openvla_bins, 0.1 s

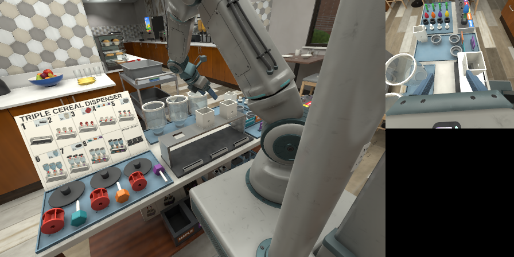R 76 -161 824, 59 43 68, 57 37 -73, 80. Base. Camera 502, -7 -86 -50

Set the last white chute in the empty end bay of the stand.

134 119 143 127 125 129 185 128 128 128
